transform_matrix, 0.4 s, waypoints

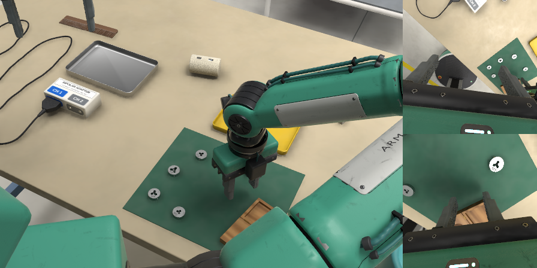R 422 -368 43, -1 0 -100, 34 -94 0, 46. L 615 -64 310, 0 0 -100, 0 -100 0, 110. Camera -104 -193 784, 67 -12 -73, -16 -99 1
right matrix: 0.941 0.339 -0.006 0.422 0.339 -0.941 -0.004 -0.368 -0.007 0.002 -1.000 0.043; gripper: 0.046
left matrix: 1.000 0.001 -0.002 0.615 0.001 -1.000 0.002 -0.064 -0.002 -0.002 -1.000 0.310; gripper: 0.110

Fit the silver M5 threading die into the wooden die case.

right matrix: 0.938 0.347 -0.007 0.484 0.347 -0.938 -0.003 -0.404 -0.007 0.000 -1.000 0.040
left matrix: 1.000 0.001 -0.001 0.615 0.001 -1.000 0.001 -0.064 -0.001 -0.001 -1.000 0.310
